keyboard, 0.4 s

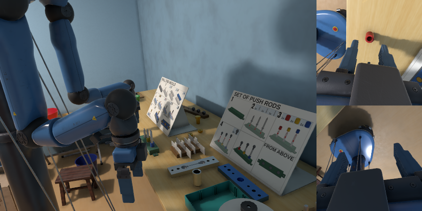R -104 376 509, 0 100 0, -13 0 -99, 94. L -203 503 1287, -1 100 -1, 94 1 33, 44. Base. Camera 573, -3 31 95, 100 10 0

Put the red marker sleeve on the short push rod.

L> a1 f17 w1 q1
